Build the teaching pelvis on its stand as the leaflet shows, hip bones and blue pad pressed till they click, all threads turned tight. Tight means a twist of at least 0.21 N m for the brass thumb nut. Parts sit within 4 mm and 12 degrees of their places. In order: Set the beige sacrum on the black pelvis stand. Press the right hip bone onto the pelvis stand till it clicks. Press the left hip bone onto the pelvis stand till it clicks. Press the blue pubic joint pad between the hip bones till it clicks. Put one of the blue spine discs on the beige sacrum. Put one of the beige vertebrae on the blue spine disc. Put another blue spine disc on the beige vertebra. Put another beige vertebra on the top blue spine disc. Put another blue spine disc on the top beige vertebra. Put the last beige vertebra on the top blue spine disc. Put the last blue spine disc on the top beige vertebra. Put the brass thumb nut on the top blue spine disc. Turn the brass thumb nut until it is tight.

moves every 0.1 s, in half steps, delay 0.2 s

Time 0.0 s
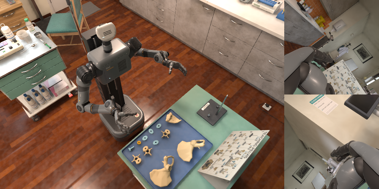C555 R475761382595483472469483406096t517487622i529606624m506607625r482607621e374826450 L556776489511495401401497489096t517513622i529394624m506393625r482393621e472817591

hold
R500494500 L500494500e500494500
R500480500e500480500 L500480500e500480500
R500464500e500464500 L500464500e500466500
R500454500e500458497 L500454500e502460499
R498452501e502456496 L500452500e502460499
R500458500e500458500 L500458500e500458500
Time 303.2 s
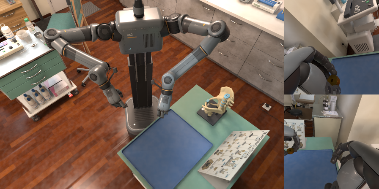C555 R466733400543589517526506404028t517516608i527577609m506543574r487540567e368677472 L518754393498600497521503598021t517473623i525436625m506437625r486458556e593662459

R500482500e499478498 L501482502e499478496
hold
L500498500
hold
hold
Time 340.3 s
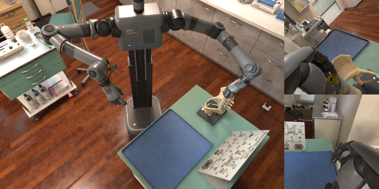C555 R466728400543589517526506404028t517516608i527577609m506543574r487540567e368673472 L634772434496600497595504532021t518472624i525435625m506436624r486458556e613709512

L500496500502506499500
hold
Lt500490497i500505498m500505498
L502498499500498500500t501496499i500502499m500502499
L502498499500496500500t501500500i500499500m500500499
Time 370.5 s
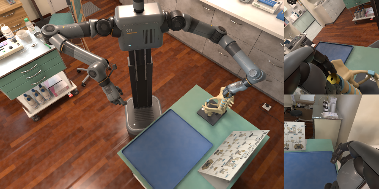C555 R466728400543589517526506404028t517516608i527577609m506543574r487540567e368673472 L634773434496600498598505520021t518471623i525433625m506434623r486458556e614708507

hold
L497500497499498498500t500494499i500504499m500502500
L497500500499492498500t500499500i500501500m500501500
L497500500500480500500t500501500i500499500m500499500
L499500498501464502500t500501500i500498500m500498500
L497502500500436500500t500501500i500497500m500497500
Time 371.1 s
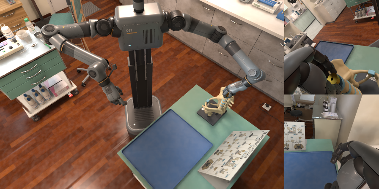C555 R466728400543589517526506404028t517516608i527577609m506543574r487540567e368673472 L634773434497600498597504524022t518472624i525433625m506435624r486458556e614708510

L497502503502412499500t500501500i500497500m500496500e504470596
L497502505500404500500t500504499i500495499m500495500r500501503
L497502505500404500500t500505499i500497499m500497500r500502506
L498502504499414498500t500505500m500498501r500502507
L500500500499428498500t499502500r500501506e499436543
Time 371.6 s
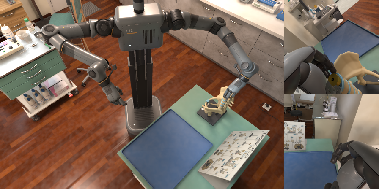C555 R466728400543589517526506404028t517516608i527577609m506543574r487540567e368673472 L634773433498600497558504581031t518476623i526428625m506429624r487458558e614700531

L502500499499436498500r500500504e506414510
L500502500499444498500r500500503e506430501
L496504501500450500500t500499500e494496521
L494502499500454500500
L498498501499452498500
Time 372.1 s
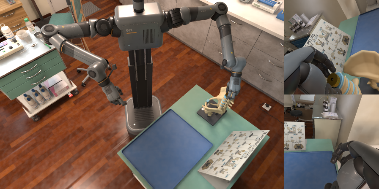C555 R466729400543589517526506404028t517516608i527577609m506543574r487540567e368673472 L634773434499600496500504600036t517479623i526427624m506428625r487460566e614686538

L500500500499438498500
L499502498500418497500
L499500496500404497500
L499498496500400497500
L499498496500402497500
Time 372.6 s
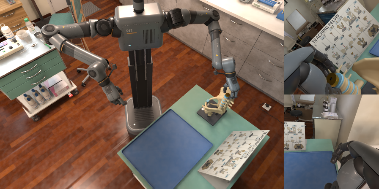C555 R466728400543589517526506404028t517516608i527577609m506543574r487540567e368673472 L633773434501600497443503582035t517479623i526427624m506428625r487460567e606712544

L500498497500402497500
L499500498502418499500
L499500498504446499500
L500500500504472499500
L500500503502490499500
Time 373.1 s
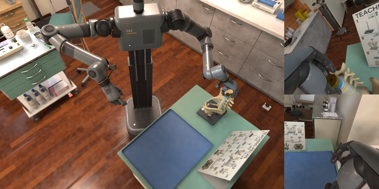C555 R466729400543589517526506404028t517516608i527577609m506543574r487540567e368673472 L633772433503600497401503512035t517479623i526427624m506428625r487460567e600730528

L500500503500498500500
hold
hold
hold
hold
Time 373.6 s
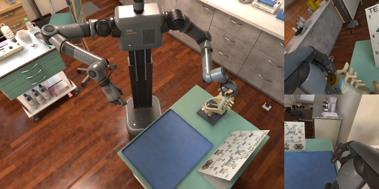C555 R466728400543589517526506404028t517516608i527577609m506543574r487540567e368673472 L633772433503600498400503504035t517479623i526427624m506428625r487460567e600731527

L503502500
hold
L501500502
hold
hold
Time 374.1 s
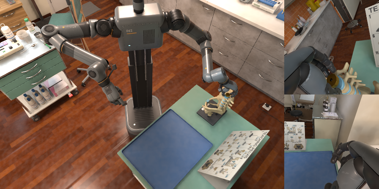C555 R466728400543589517526506404028t517516608i527577609m506543574r487540567e368673472 L634773433503600499400503504035t517479623i526427624m506428625r487460567e600731527

Lt500497500i500502500m500503500
L498498501t500496500i500504500m500505500e503494503
Lt500496500m500505500e503494503
L498500501t500496500i500504500m500500499
Lt500497500i500504500m500498500
Lt500497500i500504500
L500500500500508500500t500497500i500504500
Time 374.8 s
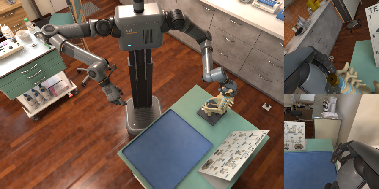C555 R466729400543589517526506404028t517516608i527577609m506543574r487540567e368673472 L633772434503600499400503504026t517474623i525432624m506432624r487460567e600730527

L500500500500522500500t500501500i500501500m500501500
L498500501500554500500t500497499i500501499m500502499r500500499
L500502503498584501500t500493498i500503499m500504499r500500497e519440576
L501502504498598501500t500491498m500504499
L501500504498602501500t500491498i500504499r500500497
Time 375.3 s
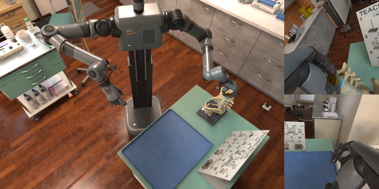C555 R465729400543589517526506404028t517516608i527577609m506543574r487540567e368673472 L633773433503600498405504532023t517472623i525434624m506432624r487460566e603723537

L503502503498602501500t500491498i500505499m500502499r500500497e529402538
L504502502498598501500m500503499r500500497
L503502500498580501500i499507499r500500497
L503500500498560501500t498492498r500500497
L503500500501552502500e525412455
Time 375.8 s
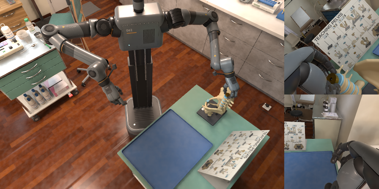C555 R466728400543589517526506404028t517516608i527577609m506543574r487540567e368673472 L633773434501600496468505594020t519470623i525433624m506434623r487460561e611696543

L503502500500548500500r500499498e515456464
L503500500500552500500e503522487
L503500500501556502500e493578501
L502500499500560503500t496491498r500499499
L503500497498550501500
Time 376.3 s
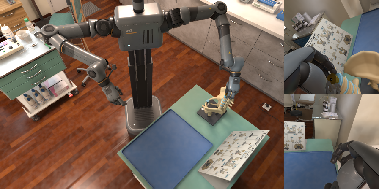C555 R465729400543589517526506404028t517516608i527577609m506543574r487540567e368673472 L633772434500600495516504599021t520471623i525434625m506434624r487459558e614693537

L503500497498528501500
hold
hold
hold
L502500499500498500500t498495499i500504499m500501500
